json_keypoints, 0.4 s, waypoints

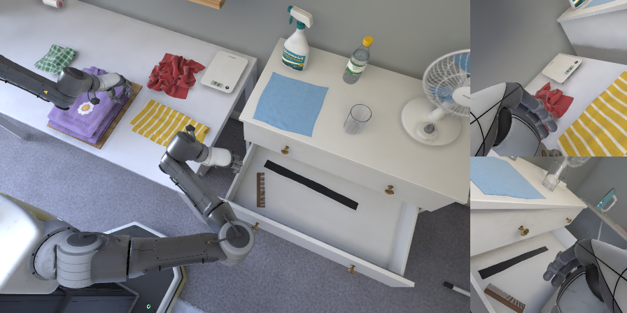R 586 -373 356, 3 -6 -100, 37 -93 7, 54, tips 13 16 134, 24 86 135, 7 86 136, -11 87 132. L 663 115 412, 1 0 -100, -96 29 -1, 24, tips 15 -30 135, 25 -71 135, 7 -71 135, -12 -72 131. Base. Camera 246 -629 1413, 33 21 -92, 42 -90 -5
{"right": {"points": [582.0, -365.6, 475.7, 572.0, -338.8, 353.4, 599.2, -407.4, 358.5], "thumb": [12.9, 16.0, 134.4], "index": [24.5, 86.0, 135.3], "middle": [6.8, 86.3, 135.5], "ring": [-11.0, 86.6, 131.6]}, "left": {"points": [662.6, 115.4, 532.0, 642.0, 121.7, 411.9, 684.5, 109.1, 412.1], "thumb": [15.2, -30.4, 134.5], "index": [24.7, -70.8, 135.2], "middle": [6.9, -71.2, 135.4], "ring": [-11.7, -71.6, 130.8]}, "base": [0.0, 0.0, 0.000]}

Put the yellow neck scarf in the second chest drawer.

{"right": {"points": [588.0, -342.3, 477.5, 572.5, -317.9, 355.1, 612.8, -380.8, 360.4], "thumb": [13.0, 16.0, 134.5], "index": [24.4, 85.6, 135.0], "middle": [6.9, 87.2, 135.6], "ring": [-11.0, 86.5, 131.6]}, "left": {"points": [655.6, 110.8, 526.6, 623.2, 124.5, 406.5, 689.7, 97.9, 406.8], "thumb": [12.5, -16.0, 133.6], "index": [24.7, -86.4, 135.2], "middle": [6.9, -85.8, 135.4], "ring": [-11.7, -87.2, 130.9]}}
